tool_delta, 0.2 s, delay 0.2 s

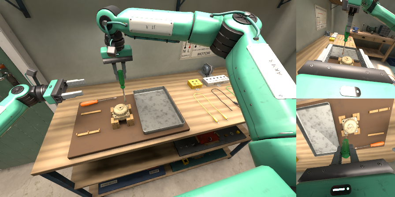R -119 289 459, 0 100 1, -96 0 -27, 21. L -291 323 421, 97 -2 26, 26 0 -97, 75. Base. Camera 582, 0 68 73, 100 0 0

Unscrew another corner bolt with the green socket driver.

R514501497500501608479 B500500500
